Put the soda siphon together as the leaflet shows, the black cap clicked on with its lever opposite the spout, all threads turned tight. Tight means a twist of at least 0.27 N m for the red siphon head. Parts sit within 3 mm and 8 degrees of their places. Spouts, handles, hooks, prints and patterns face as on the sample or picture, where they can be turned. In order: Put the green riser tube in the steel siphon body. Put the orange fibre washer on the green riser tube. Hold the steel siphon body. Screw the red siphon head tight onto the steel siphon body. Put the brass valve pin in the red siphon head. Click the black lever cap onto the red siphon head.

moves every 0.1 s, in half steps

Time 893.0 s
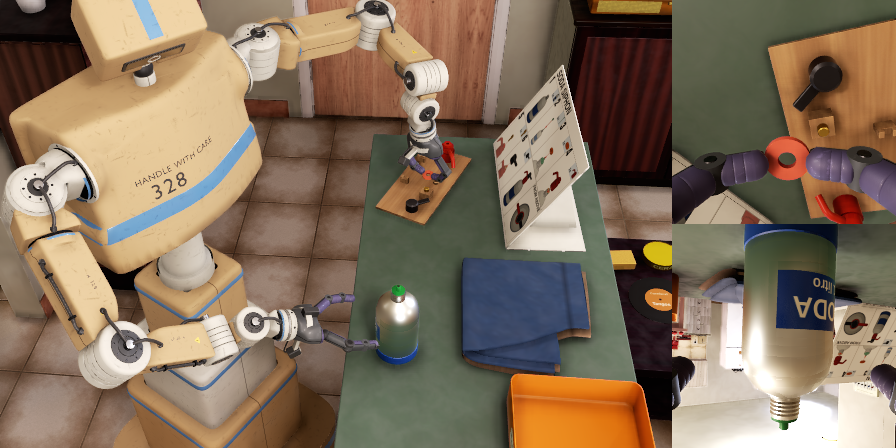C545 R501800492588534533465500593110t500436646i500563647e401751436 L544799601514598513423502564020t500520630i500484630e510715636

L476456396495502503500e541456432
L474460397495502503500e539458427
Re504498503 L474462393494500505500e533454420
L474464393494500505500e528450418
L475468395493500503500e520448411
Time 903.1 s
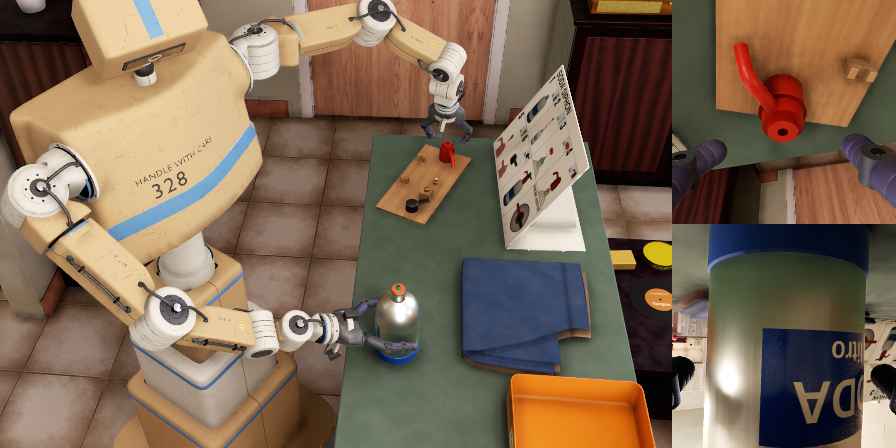C545 R520813500587534534464500593110t500436646i500563647e415756459 L561811656510593535404500528071t500544646i500456646e509714638

hold
hold
hold
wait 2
L496494495
L495494494
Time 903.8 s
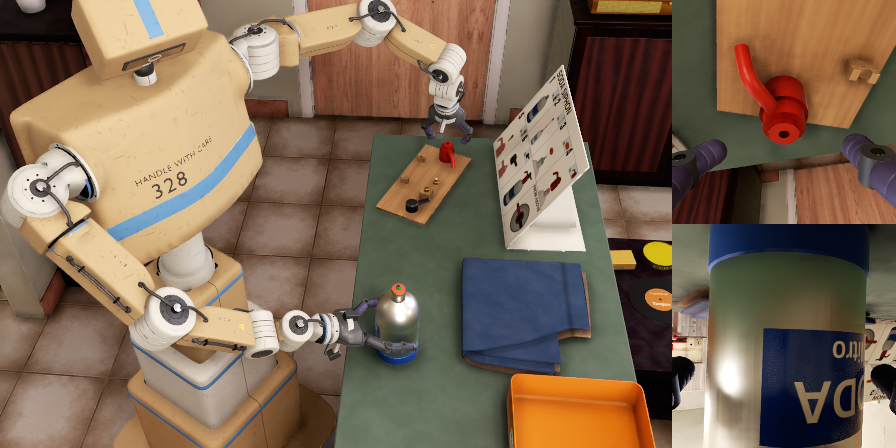C545 R520813500587534534464500593110t500436646i500563647e415756459 L561811656511593535404500528071t500544646i500456646e509714638

hold
L495496498
hold
Rt500503500i500499499 Lt500498500i500502500
R497498499t500508500i500496499 L496506502t500496500i500505500
R497500499t500507500i500496500 L499522507t500496500
Rt500504500i500494500 L501538511t500496500i500505500
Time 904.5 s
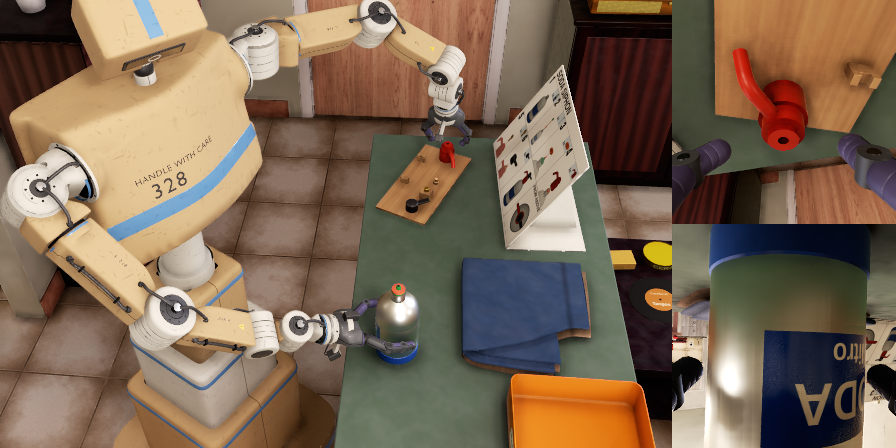C545 R520813500587534534464500593100t500443646i500560646e415757459 L561813656511593535404500528065t500541646i500460646e510715637

Ri500494500 L501544513t500495500i500505500
L498540510t500495500i500505500
Rt500501500i500494500 L497532508t500495500i500505500
Rt500503500i500494500 L498520505t500495500i500505500
Rt500503500i500494500 L497508504t500495500i500505500
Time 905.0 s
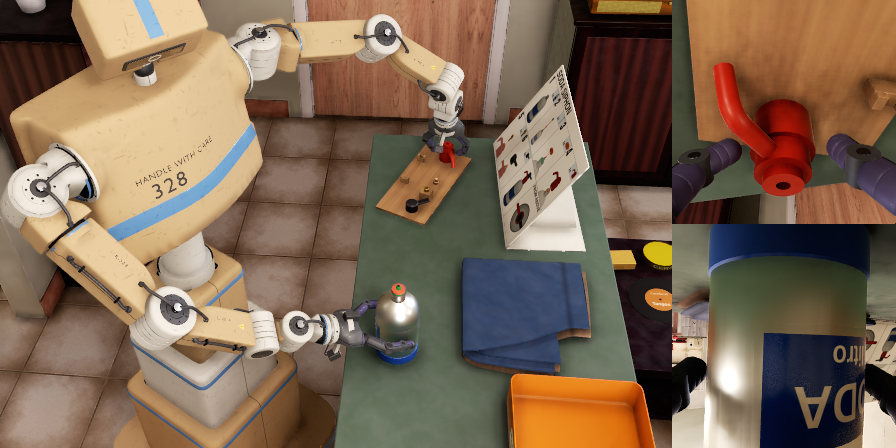C545 R520813500587534534464500593090t500445646i500551646e415757459 L562824659510593535404500528051t500534646i500467647e512722632

Rt500504500i500494500 Lt500494500i500505500
Rt500504500i500499500 L496498500t500494500i500505500
Lt500494500i500505500
Rt500501500i500494500 Lt500494500i500505500
Rt500516500i500471497 Lt500497499i500503499
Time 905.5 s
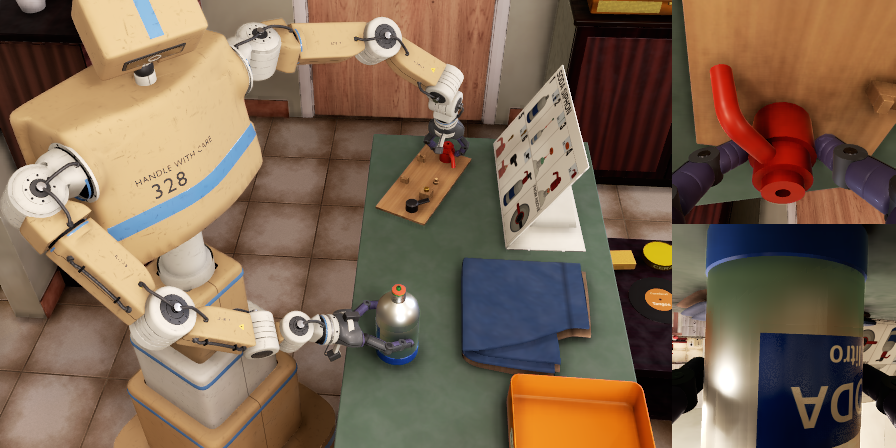C545 R520813500587534534464500593084t500448646i500549646e415757459 L562824659511593535404500528038t500526647i500472647e512723631

Rt500532496i500452488 Lt500484494i500524492
Rt500541492i500445481 L495486498t500471487i500542480
L496472495t500465482i500549471
Rt500543490i500444479 L492450484500506500500
L487432468500512500500t500465482i500549471
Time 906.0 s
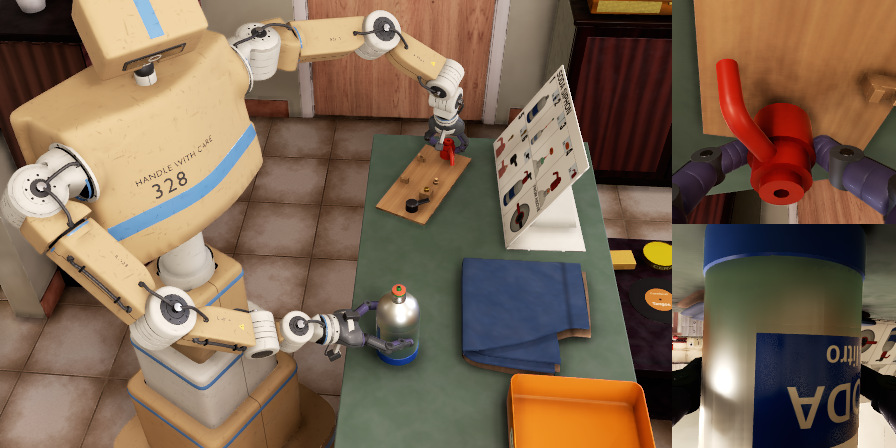C545 R520813500587534534464500593079t500450646i500545646e415757459 L562820658511593535404500530033t500523645i500474646e511719634

L482426447500522500500
L477428427501532502500t500466483
L473434413501540502500
L472440407500544500500
L470446403500546500500
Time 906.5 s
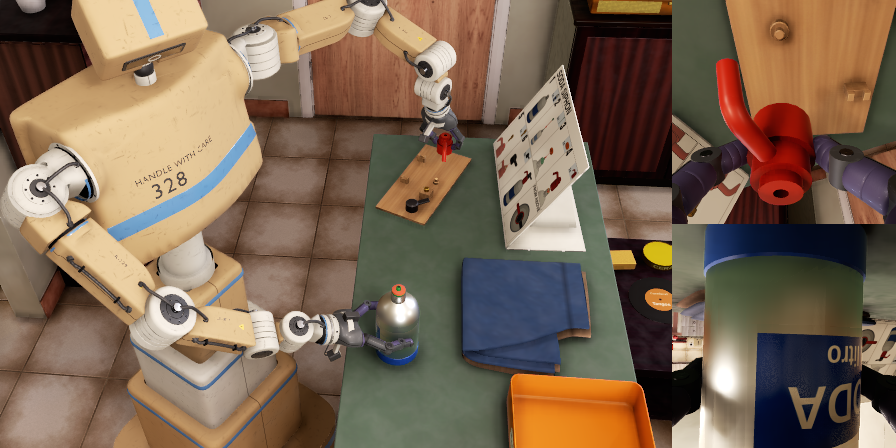C545 R520813500587534534464500593078t500450646i500546646e415757459 L557803639521593530417501556033t500523645i500474646e504710645

L470452402501546502500
L471456399501544502500
L470458397501544502500
L471462399500544500500
L469464395498546501500e528480465
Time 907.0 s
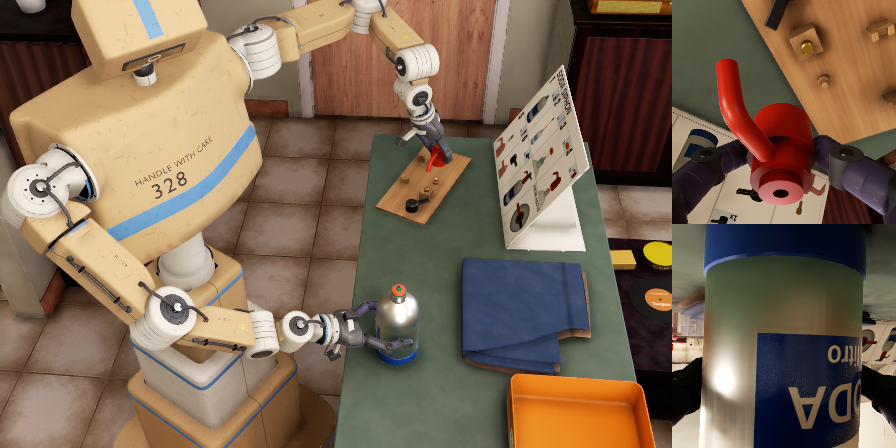C545 R520813500587534534464500593078t500450646i500546646e415757459 L550792614532593521445500584033t500523645i500474646e506708643

L469466395499544503500e528468456
L469466395499544503500e533462447
L470468397500544500500e531464444
L469468395500546500500e529466440
L470470397500546500500e526466437
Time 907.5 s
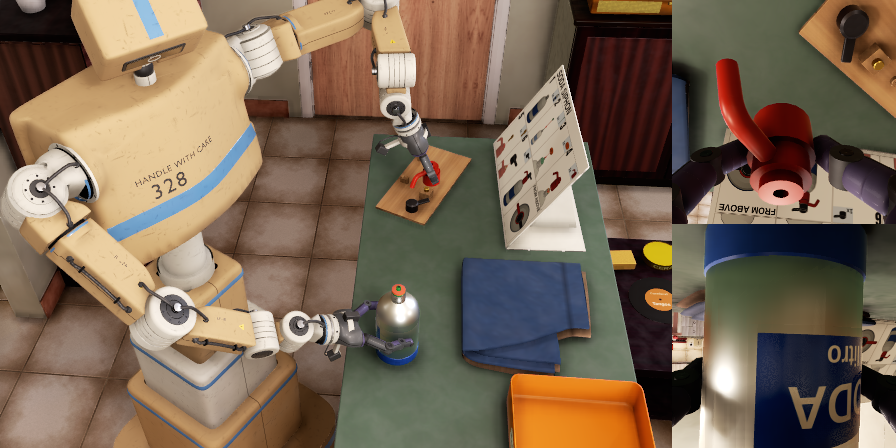C545 R520813500587534534464500593078t500450646i500546646e415757459 L543784587537593507482500598033t500523645i500474646e514699630

L470472397499544503500e522460433
L470474397499544503500e518462430
L471474395498546501500
L471474395500546500500
L471476395500546500500
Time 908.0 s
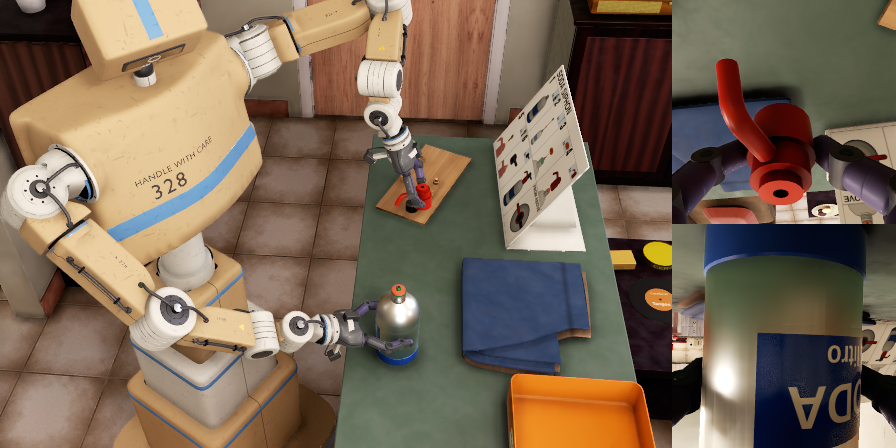C545 R520813500587534534464500593078t500450646i500546646e415757459 L536778560536593492522499598033t500523645i500474646e518691612

L471478395498544501500
L471478395498544501500e503484435
L470480397500544500500e500484434
L471480395500544500500
L472484396498544501500
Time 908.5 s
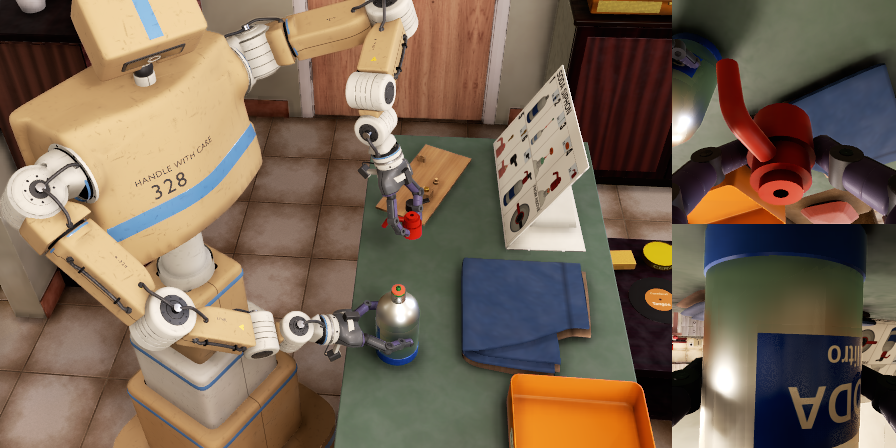C545 R520813500587534534464500593078t500450646i500546646e415757459 L528774533530593480558499582033t500523645i500474646e518687594

L471484395498546501500
L471488395497540499500
L472492396497532499500
L475498414498520501500
L481504436500510500500
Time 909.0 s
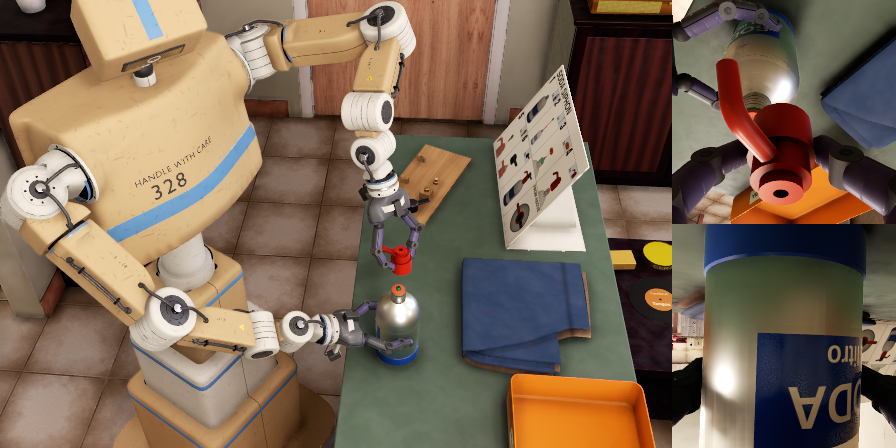C545 R520813500587534534464500593078t500450646i500546646e415757460 L522772507522593471580500560033t500523645i500474646e516688577

L485506458499504498500
L492506477
L494502492
L497500499
hold
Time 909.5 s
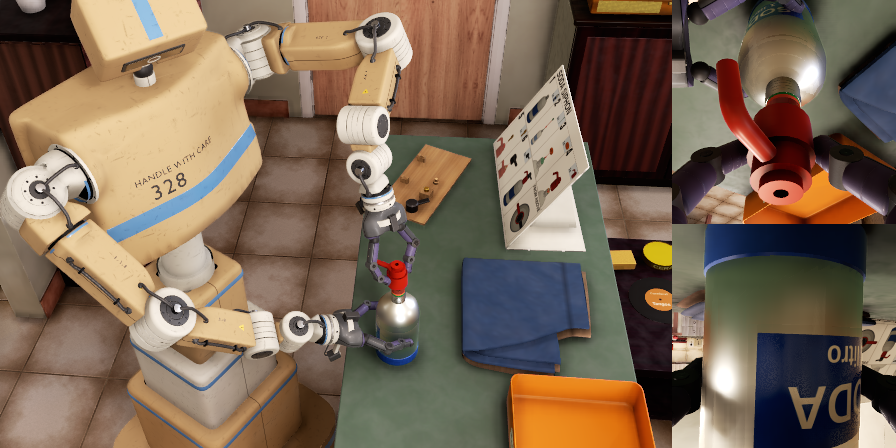C545 R520813500587534534464500593078t500450646i500546646e415757459 L520774501522593470581500558033t500523645i500474646e514690571

hold
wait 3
R496496502 L497496504
hold
L498498501
L498498501
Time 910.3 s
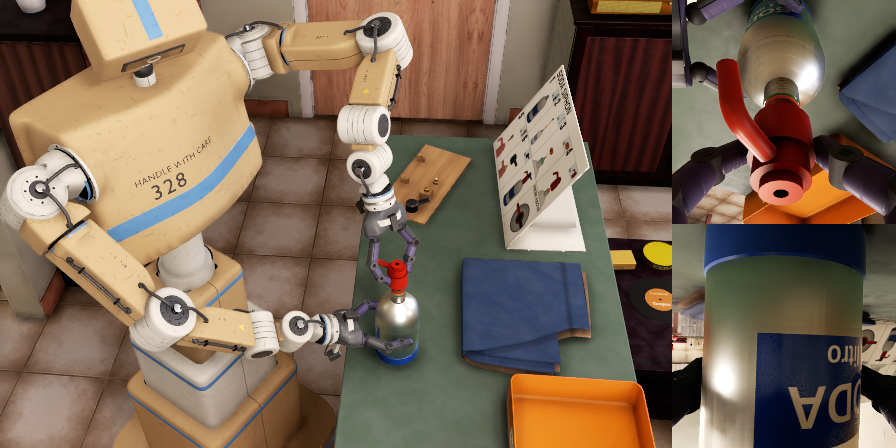C545 R520813500587534534464500593078t500450646i500546646e415757459 L520774501522593470581500558033t500523645i500474646e514690571

hold
L498498501501500502500
L500504496503500505500
L502512495506500508500
L500514496
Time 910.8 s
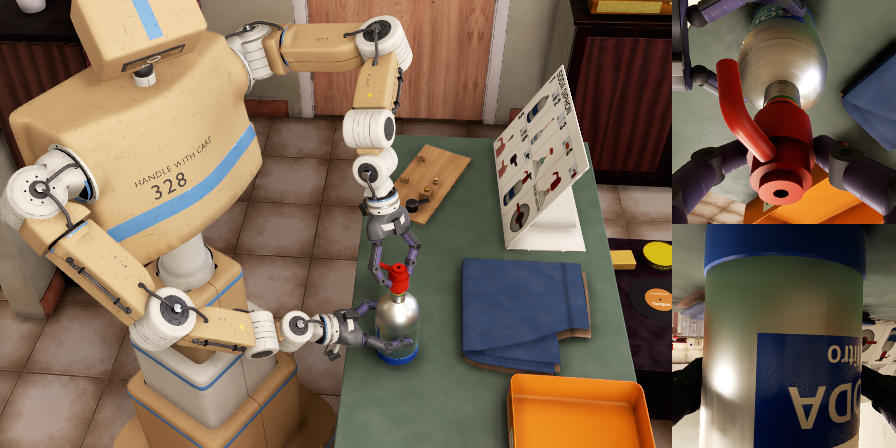C545 R520813500587534534464500593078t500450646i500546646e415757459 L521776500518594473581501558033t500523645i500474646e514691570

L499512498
L498512501
L499514503
L496516502
L496514502500502500500
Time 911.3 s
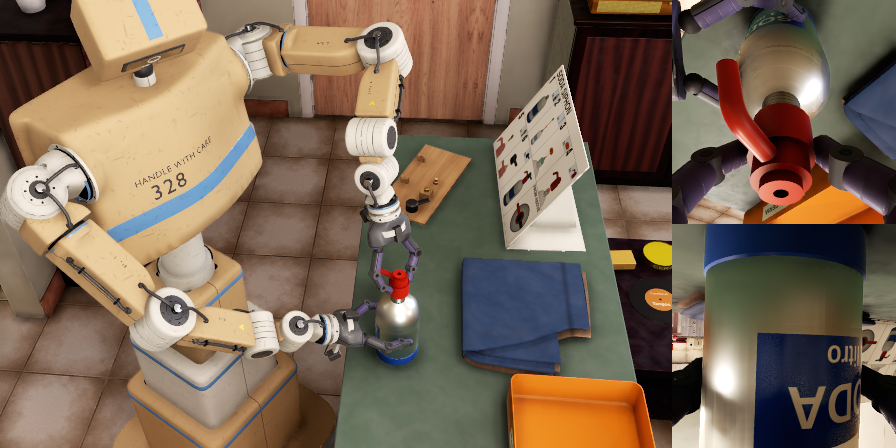C545 R520813500587534534464500593078t500450646i500546646e415757459 L521780500518594473581501558033t500523645i500474646e514694569

L497510499500510500500
L499504498500520500500
L500502500500536500500
L500502500500548500500
L500502500500548500500
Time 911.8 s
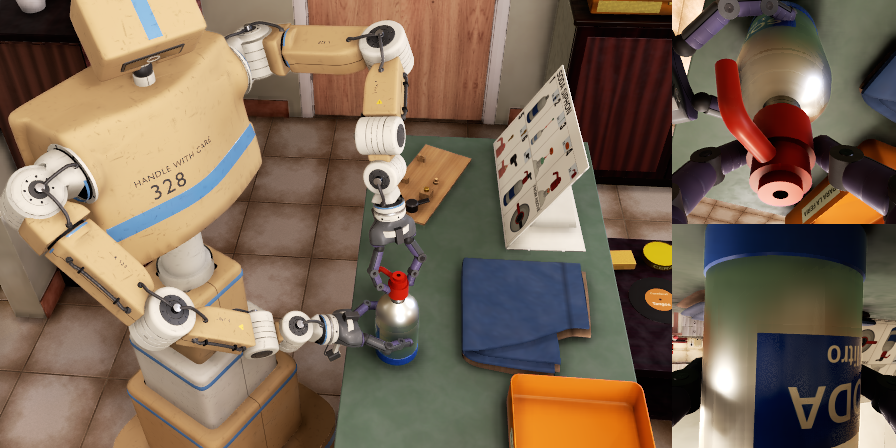C545 R520813500587534534464500593078t500450646i500546646e415757460 L521781500510595469594501534033t500523645i500474646e516695572

L500502500500538500500
L497502499500524500500
hold
L497502499500504500500
hold
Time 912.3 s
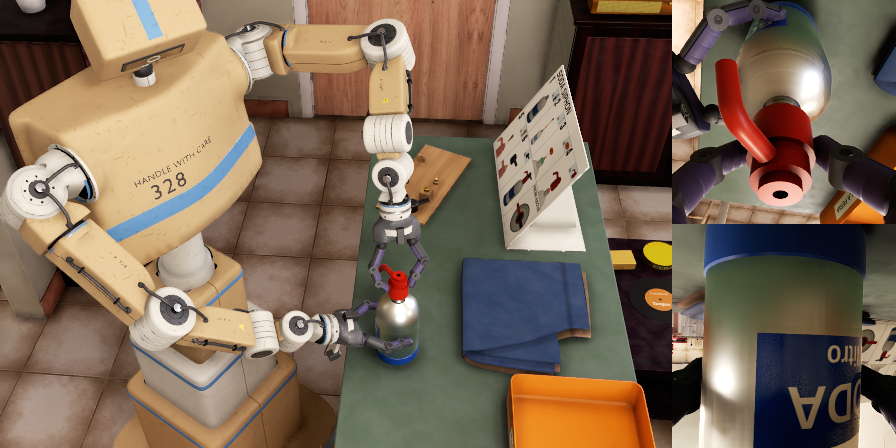C545 R520813500587534534464500593078t500450646i500546646e415757460 L521781500505594468598501520033t500523645i500474646e516695573

hold
L498500501t500477491i500536484
L498498501t500494498i500509498
Lt500502500i500499500
L497498499t500504500i500497500
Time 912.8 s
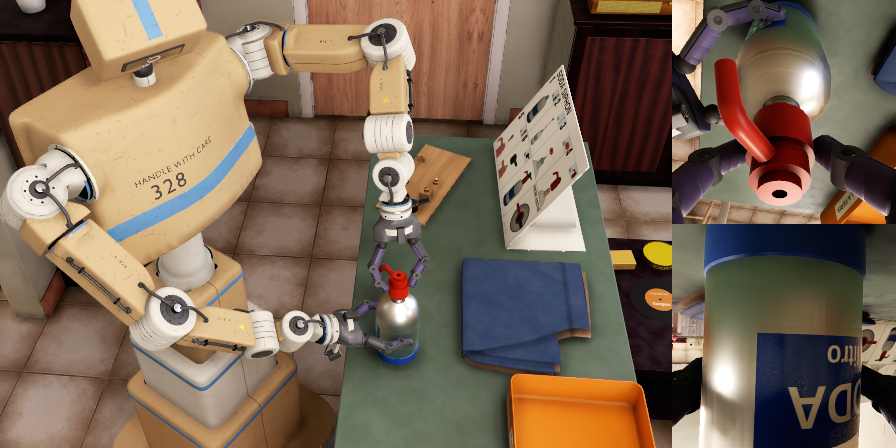C545 R520813500587534534464500593078t500450646i500546646e415757460 L521781500505595468598502520037t500525645i500472646e516694574

L496494500t500507500i500495500
L496488502t500514500i500489500
R497496499 L493478514t500511501i500491501e499484507
L488474526500498500500e501476522
L472480535i500499500e505484529
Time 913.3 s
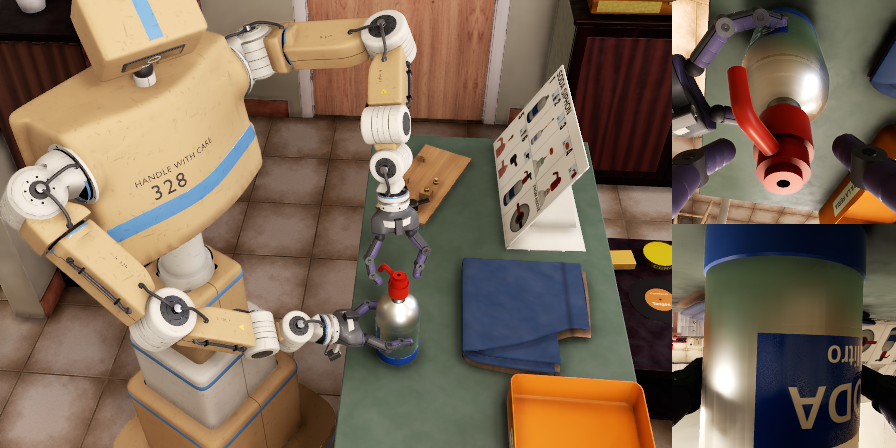C545 R520813500587534534464500593078t500450646i500546646e415757459 L520778503506594468598501521060t500539646i500462647e516691576

L456490538500496500500e506494526
L439496526e502498508
L431498508500496500500e496496486
L432498481
L439498460500496500500
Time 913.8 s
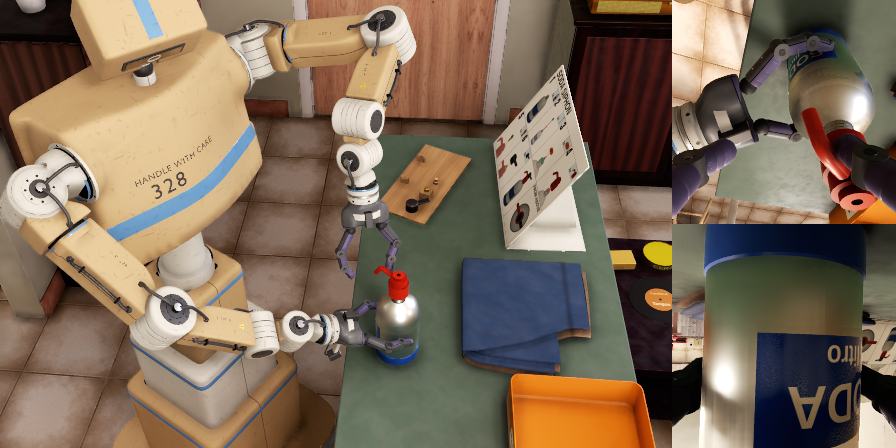C545 R520813500587534534464500593078t500450646i500546646e415756460 L505777506507594467597501524061t500539646i500462647e516690577

L458498442
L478498433500496500500
L505496431
L529496438500496500500
L550496457
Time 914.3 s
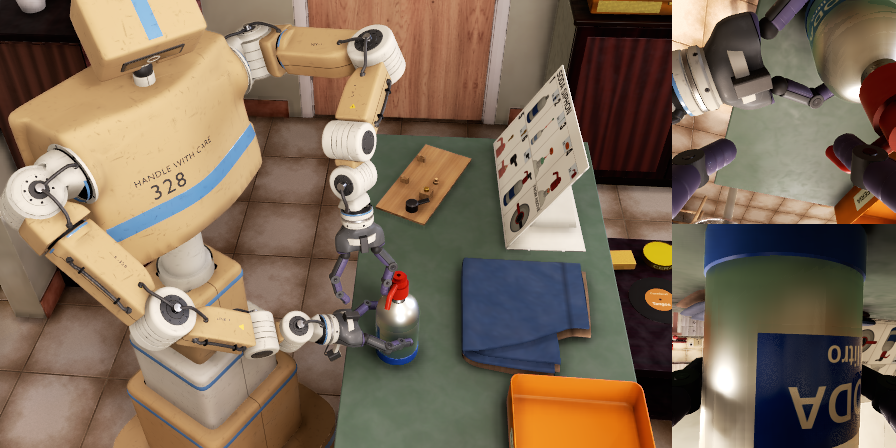C545 R520813500587534534464500593078t500450646i500546646e415757460 L505777490508595468596501527060t500539646i500462647e510691562

L562496476499496498500
L566498500499496498500
L562498524
L549498548497496499500e522498543
L529496562497496499500e524492555
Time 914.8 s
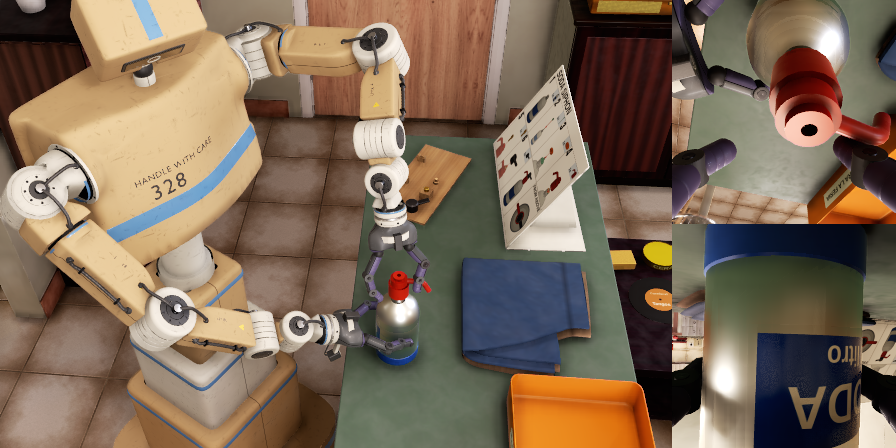C545 R520813500587534534464500593078t500450646i500546646e415757460 L521777493509594468595501530060t500539646i500462647e512692566

L503496569500496500500
L482496566500496500500
L464496554500496500500
L456498538500496500500
L458498519
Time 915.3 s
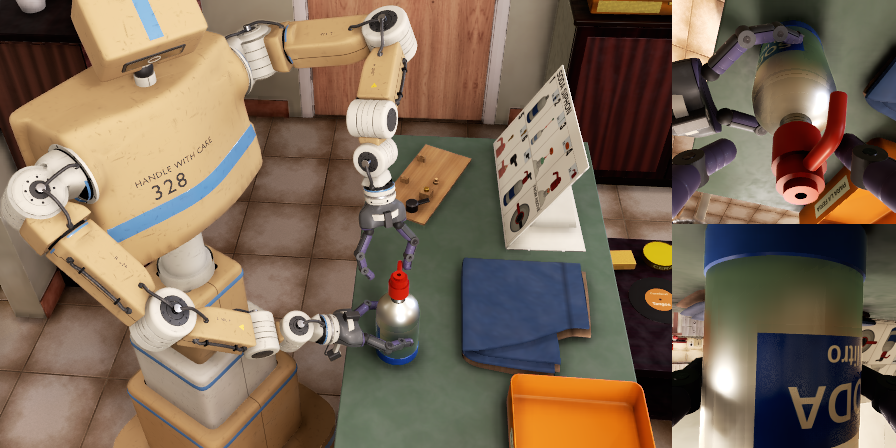C545 R520813500587534534464500593078t500450646i500546646e415757459 L515777507510594467594501533060t500539646i500462647e517690579

L470498507502496499500
L482498500
L488498499500496500500
hold
hold
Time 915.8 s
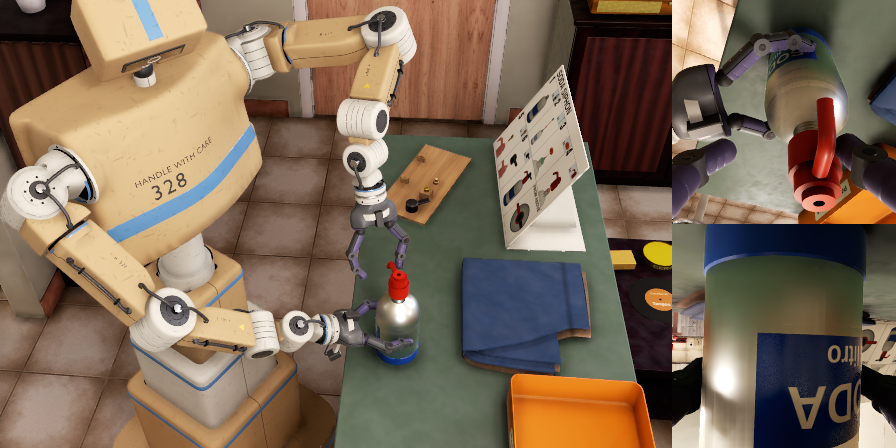C545 R520813500587534534464500593078t500450646i500546646e415757459 L512777507511594468593501536060t500539646i500462647e517690578

hold
L494496501
L487496501500498500500
L487496500
L488496499500498500500
L493498499500496500500
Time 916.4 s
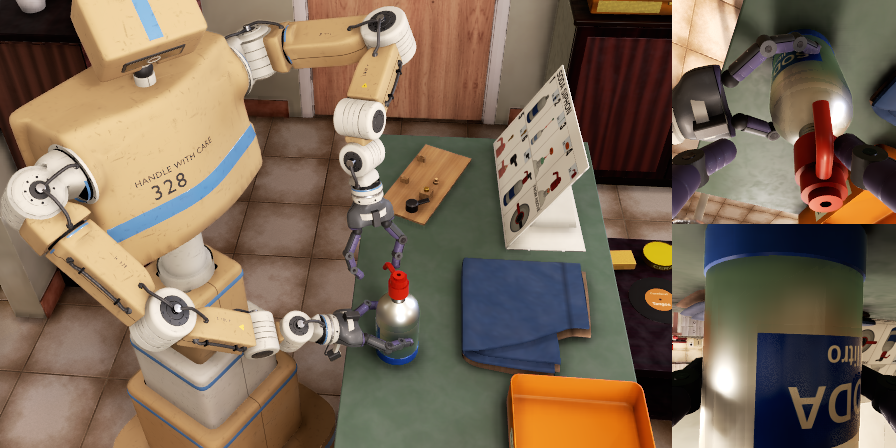C545 R520813500587534534464500593078t500450646i500546646e415757459 L510777507511594468593501537060t500539646i500462647e516690577

L493498499
hold
hold
hold
hold
L495496498500498500500
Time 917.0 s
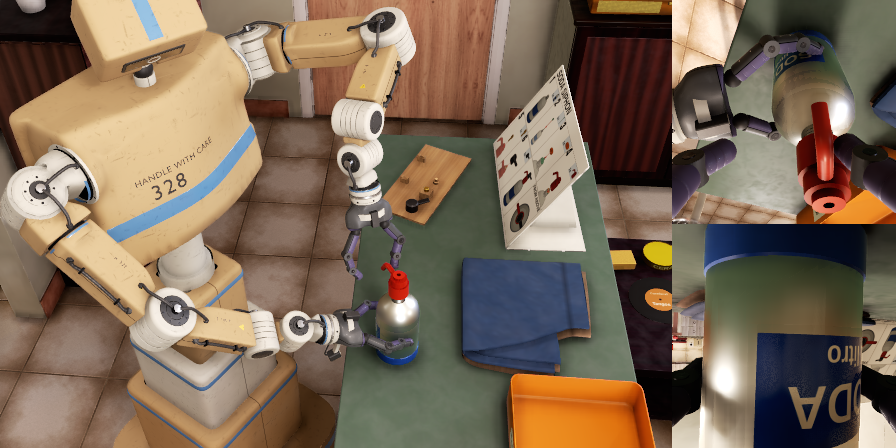C545 R520813500587534534464500593078t500450646i500546646e415757459 L510777507512594468592501538060t500539646i500462647e516690577

hold
L495496498500498500500
L496496500500496500500
L496498500
hold
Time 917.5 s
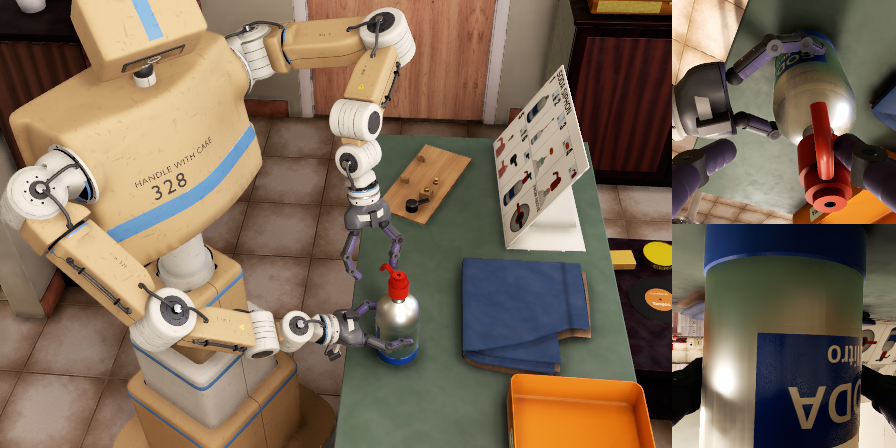C545 R520813500587534534464500593078t500450646i500546646e415757459 L509777507512594469591502541060t500539646i500462647e516690576

L497498499
hold
hold
L498482501500498500500
L497470499
L482462491500498500500
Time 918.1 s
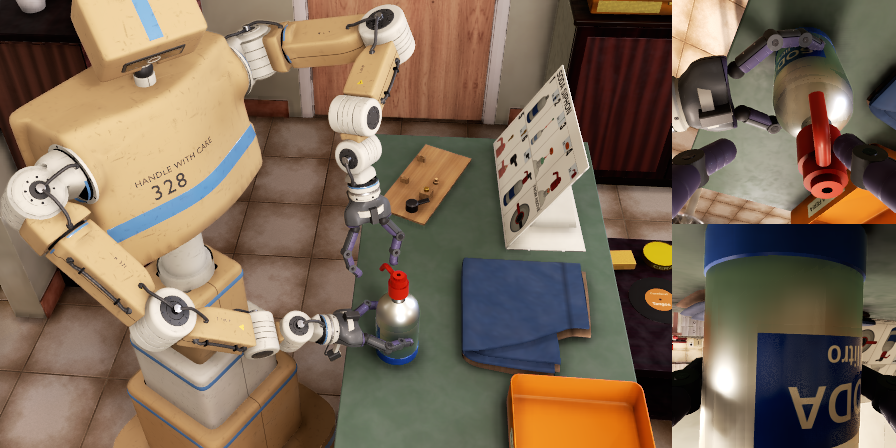C545 R520813500587534534464500593078t500450646i500546646e415757459 L509774506513594469591502542060t500539646i500462647e516688576

L465468481500496500500
L459490468499494498500e478488453
L466516465
L483528482500496500500
L503528507500496500500
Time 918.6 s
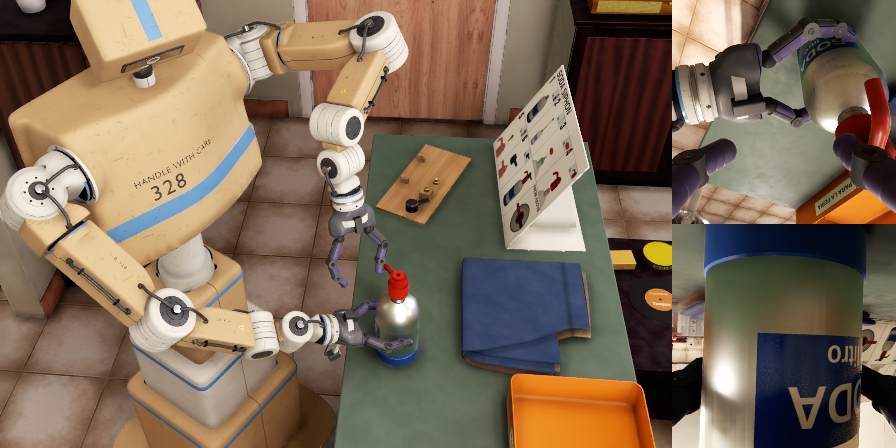C545 R520813500587534534464499593078t500450646i500546646e415757459 L503775501514594469589502545060t500539646i500462647e512687568

L531518529500494500500
L553506537
L568498519500496500500
L575498491500494500500
L564498457
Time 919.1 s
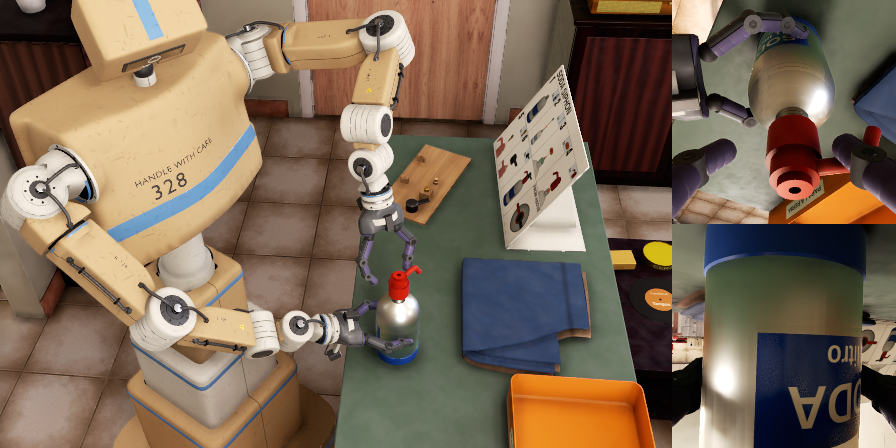C545 R520813500587534534464500593078t500450646i500546646e415757459 L518777503515594470587502549059t500538646i500462647e515690574

L541498432499496498500
L509498421499496498500
L475498423499494498500e461506421
L443496440
L427496466499496498500
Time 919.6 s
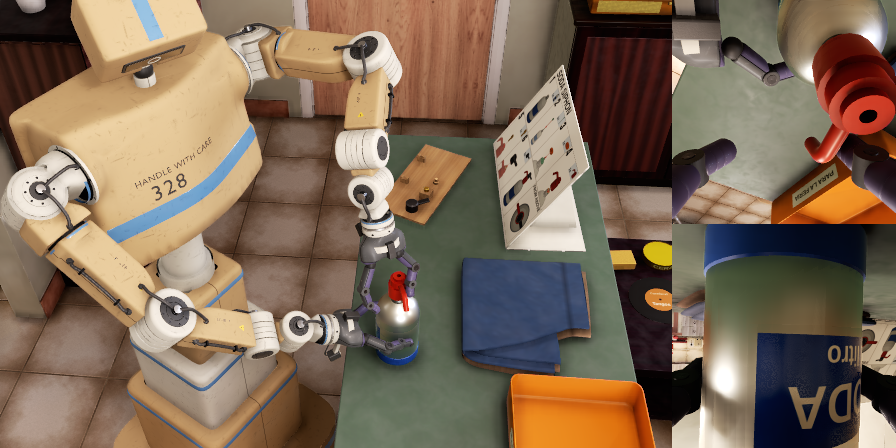C545 R520813500587534534464500593078t500450646i500546646e415757459 L515777486516594471585501552061t500540646i500462647e508692559

L421498501499496498500
L427498532499494498500
L448498559t500498500
L476500577500496500500
L512500578501496502500
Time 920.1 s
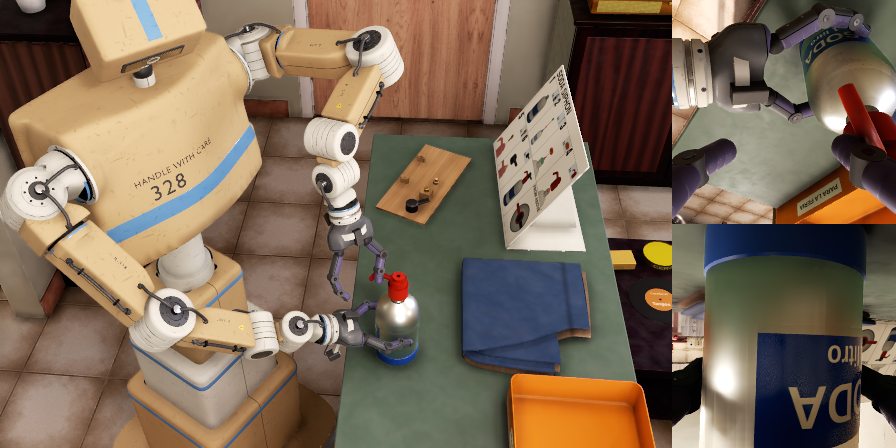C545 R520813500588534534464500593078t500450646i500546646e415757459 L503778497519594470583501556059t500538646i500462647e510691561

L542500566501494502500e531498561
L568500541502494499500e523498549
L575498509502496499500
L572498475502496499500t500502500
L554498446500496500500
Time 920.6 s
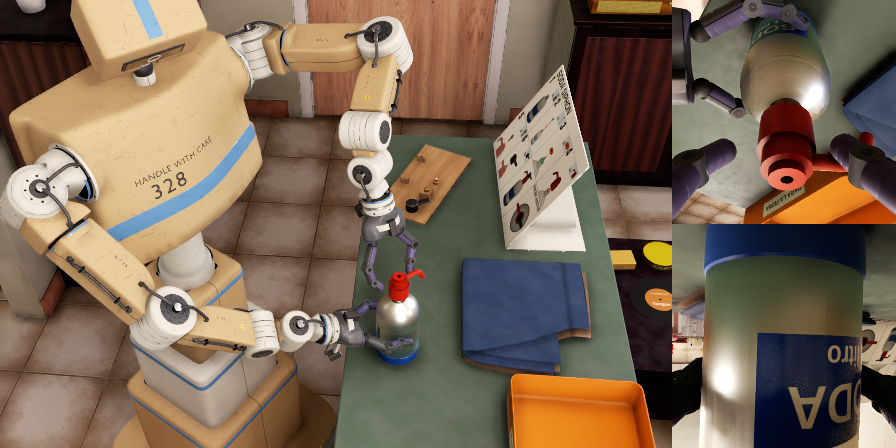C545 R520813500587534534464500593078t500450646i500546646e415757460 L520778501519594472581501559058t500537646i500462647e514692570

L525498426499494498500t500502500
L495498418499494498500t500502500
L459498431499496498500
L434498449499496498500
L421498482499496498500
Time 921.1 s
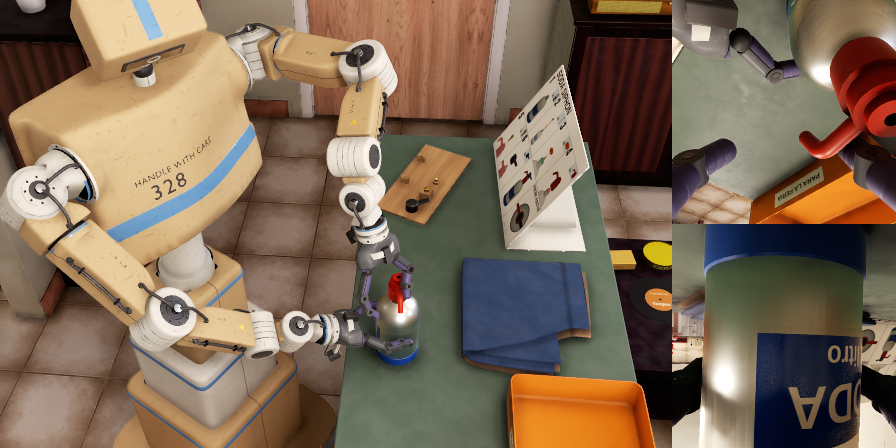C545 R520813500587534534464500593078t500450646i500546646e415757460 L514778484521594473578501563062t500541646i500462647e506694555

L421498515499496498500t500498499e491494491
L436498547500496500500e507486515
L460498571500494500500t500498500
L495500580t500498500
L527500576500496500500
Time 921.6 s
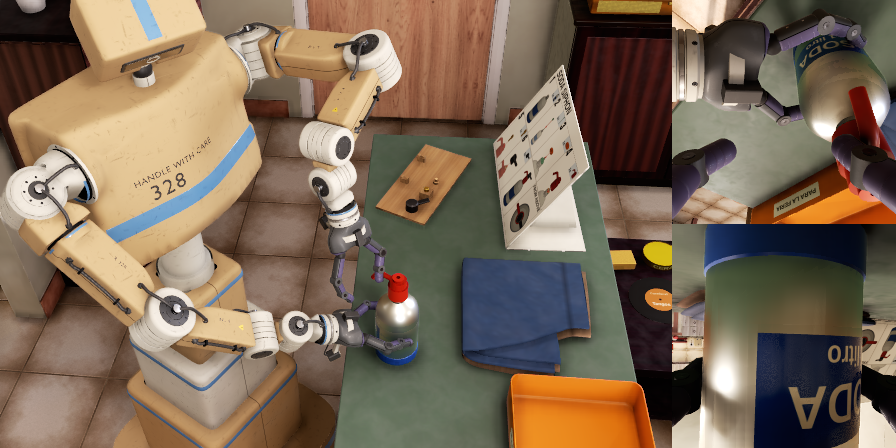C545 R520813500588534534464500593078t500450646i500546646e415757460 L505779498523594473576500565058t500537645i500462647e509692559

L557500555501494502500
L573498530501494502500t500501501
L575498491500496500500t500502501
L567498460500496500500t500503501
L540498435502496499500
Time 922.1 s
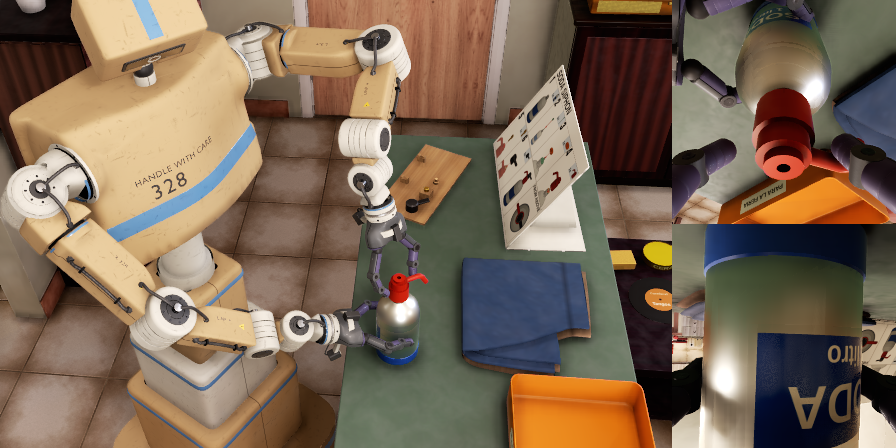C545 R520813500588534534464500593078t500450646i500546646e415757460 L522779498523594475573501569059t500538646i500462647e513694567

L514498421501494497500
L475498423t500501500
L447498439499496498500
L427496466497496499500e466498456
L419498496497494499500t500498499
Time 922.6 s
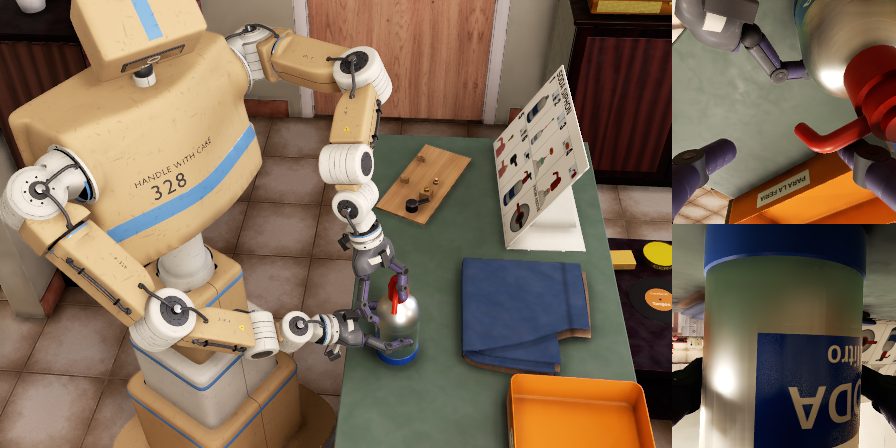C545 R520813500587534534464500593078t500450646i500546646e415757460 L513779484525594476570500572062t500541646i500462647e503696551

L427498532
L444500559500496500500t500497499
L476498571500494500500t500498500
L500500566
L513500551503496501500
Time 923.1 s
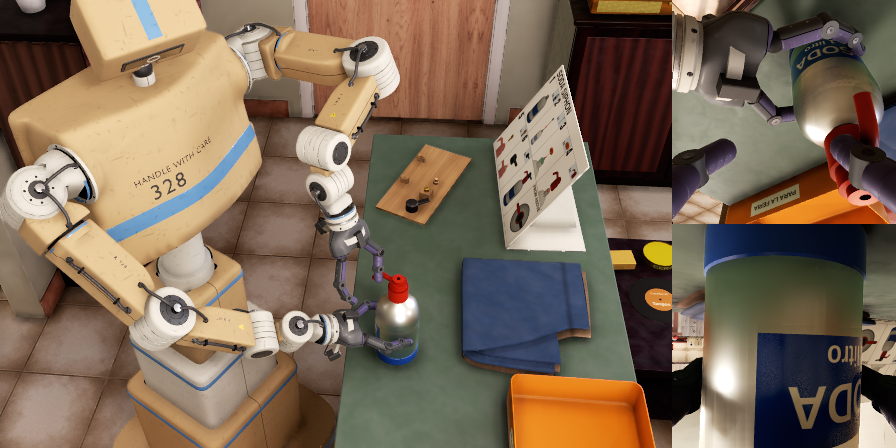C545 R520813500587534534464500593078t500450646i500546646e415757460 L505780498526593476567500574058t500537646i500462647e508694557

L513500532503494501500
L502498504500494500500t500502501
L490498483500496500500
L482496462500496500500
L487496449502494499500
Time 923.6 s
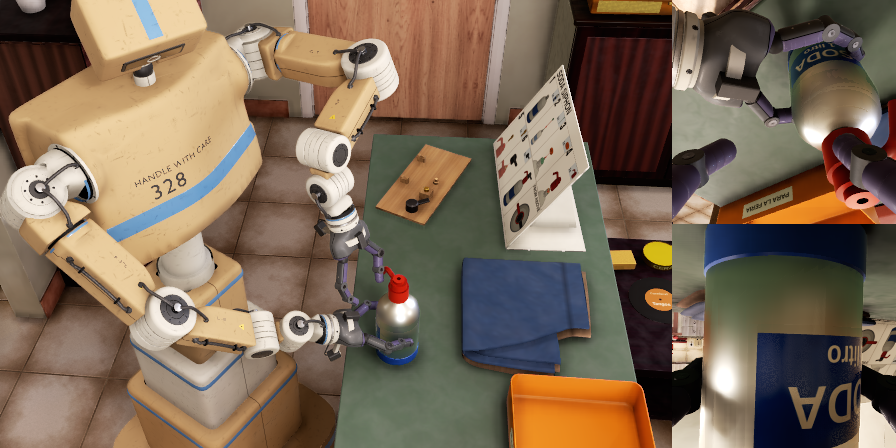C545 R520813500587534534464500593078t500450646i500546646e415757460 L504780495527594478563500577060t500539647i500462647e507695556

L502496442
L519496442499496498500
L537496452497496499500
L550498466497496499500
L560498487499496498500e496504495
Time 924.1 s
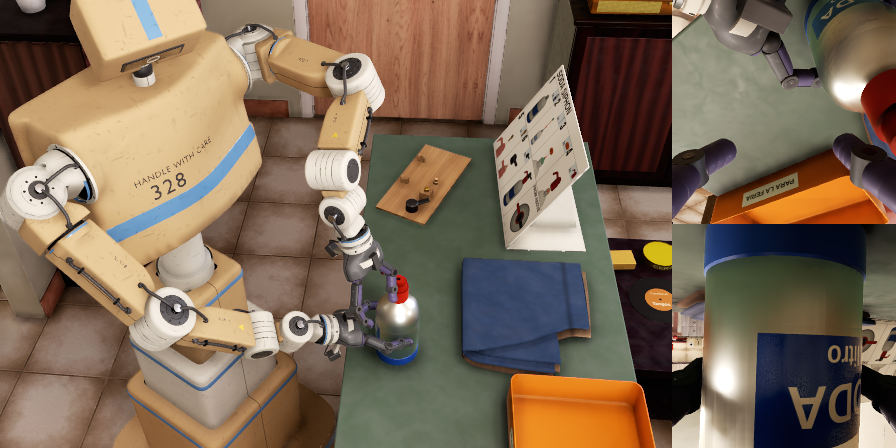C545 R520813500587534534464500593078t500450646i500546646e415757460 L513780482528594479560500580060t500539647i500462647e500697547

L562498506499496498500e504498505
L555496527499496498500e520496524
L544496543498494501500e532502536
L529496557500494500500e536500545
L510498564500496500500e535498547
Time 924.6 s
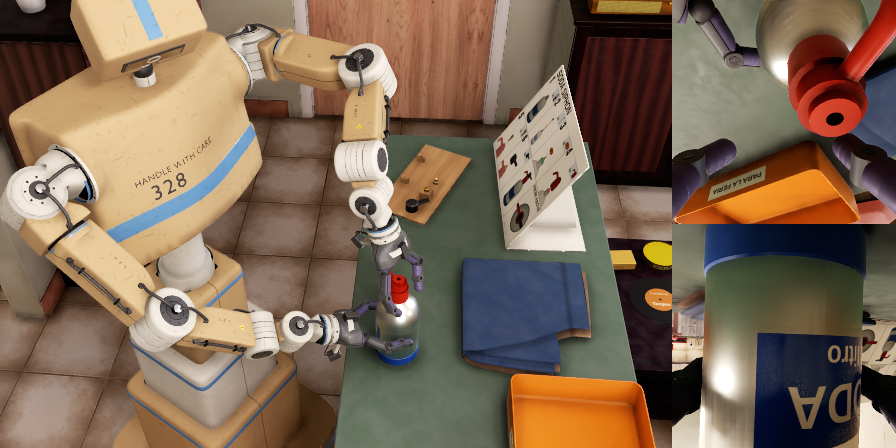C545 R520813500587534534464500593078t500450646i500546646e415757460 L525780491529594480557500582060t500539647i500462647e506696554

L490502560499496498500e529498544
L476508549e519500531
L472512531e509504514
L476512515e504510503
L485508507
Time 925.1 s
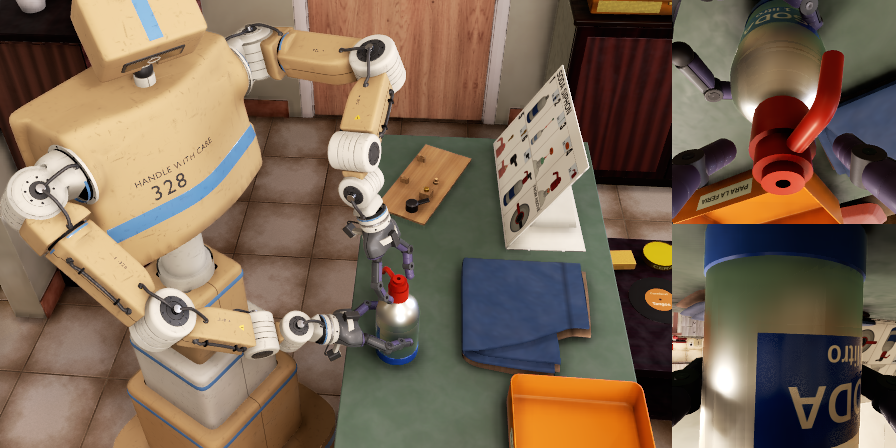C545 R520813500587534534464500593078t500450646i500546646e415757459 L520783500530593480556500583060t500539647i500462647e511696561

hold
L498498501
hold
Lt500495499i500505500
L496498502
L496500502t500495500i500505500
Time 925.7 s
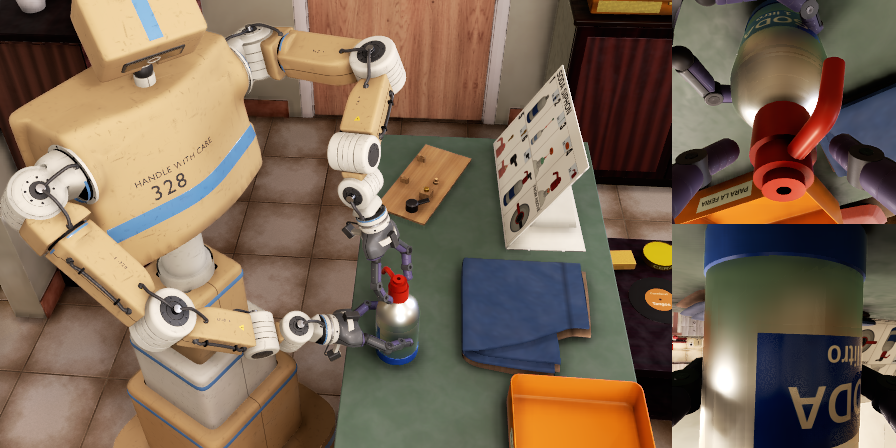C545 R520813500587534534464500593078t500450646i500546646e415757459 L520783500530593480556500583053t500535646i500465647e511696561

Lt500495500i500505500
L498498501t500495500i500505500
Lt500495500i500505500
Lt500495500i500505500
Lt500495500i500505500
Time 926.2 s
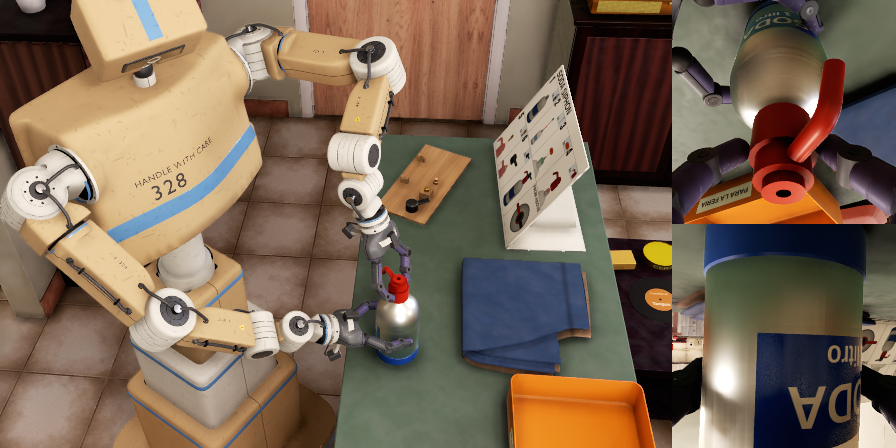C545 R520813500587534534464500593078t500450646i500546646e415757459 L520783500530593480556500583041t500529646i500471647e511697561

Lt500495500i500501500
L498496501500506500500t500494498i500510497
L498498501500514500500t500480493i500530488
L498498501500528500500t500469485i500546475
L499496503500542500500t500466482i500549471
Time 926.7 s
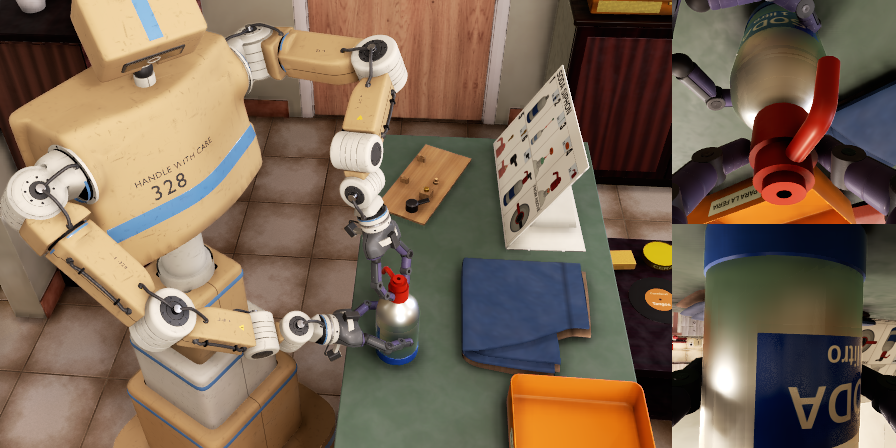C545 R520813500587534534464500593078t500450646i500546646e415757459 L520784500528593478563500577033t500525645i500475646e512697563

L499496503500552500500t500465482
L499496503500556500500t500466483
L499496503500560500500
L499496503500560500500e511498528
L499496503500560500500
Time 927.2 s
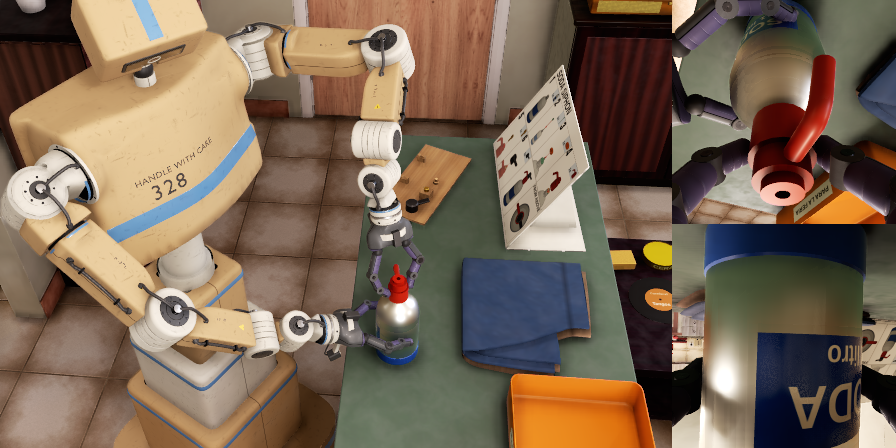C545 R520813500587534534464500593078t500450646i500546646e415757459 L521784500514594468593500538033t500524645i500475646e516696573

L498496501500560500500
L498496501500560500500
L500496500500556500500
L498496501500546500500
L498496501500534500500
